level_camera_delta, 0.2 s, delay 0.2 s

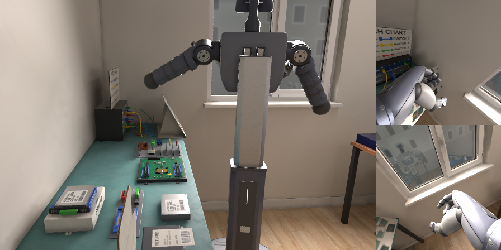R 543 139 1870, -71 58 41, 50 0 87, 26, tips 15 19 124, 15 75 125, 7 44 74, -10 40 66, -21 39 60. L 6 119 1967, 41 57 71, 87 0 -50, 39, tips 15 -20 124, 20 -74 125, 4 -74 125, -12 -75 122, -28 -76 109. Base. Camera 577, 0 25 97, 100 -1 0

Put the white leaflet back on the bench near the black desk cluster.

R500500500t500500500m499500500r500500499l500500500 L500500500t500500500i500500500m501500500r500500500l500501501 B508500521
